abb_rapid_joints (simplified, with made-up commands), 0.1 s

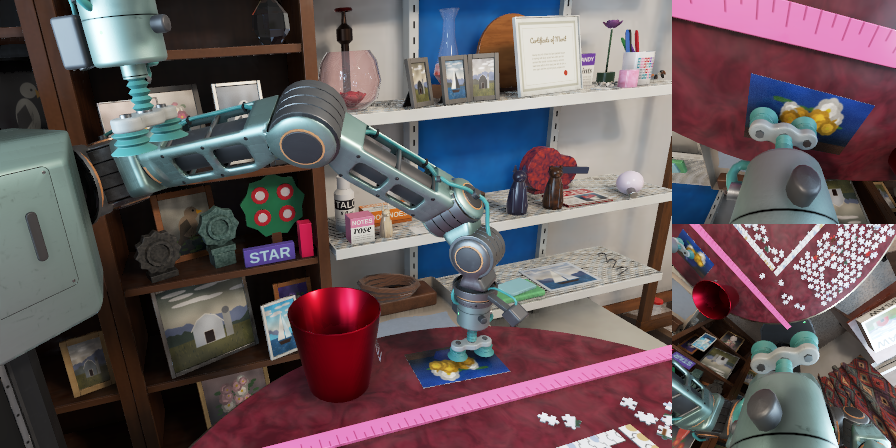R joints 153 -2 62 77 75 -67 148, 455 7 445, 3 5 -100, 29 -96 -4, 40. L joints 107 6 -33 67 -37 -36 138, 622 435 13, -1 1 -100, -77 -64 1, 0. Torso joints 547. Camera 761 -249 504, -46 82 -34, 88 47 -6
T_ROB_R: MoveAbsJ [153.0,-2.4,62.4,77.4,75.2,-66.7,147.7], v10, fine, tool0;
T_ROB_R: g_MoveTo 40.0;
T_ROB_L: MoveAbsJ [106.8,6.4,-33.1,67.0,-37.4,-36.4,137.5], v10, fine, tool0;
T_ROB_L: g_MoveTo 0.0;
Set_torso [547.2];

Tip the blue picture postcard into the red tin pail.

T_ROB_L: MoveAbsJ [105.2,6.9,-32.5,65.9,-36.7,-35.8,137.4], v100, fine, tool0;
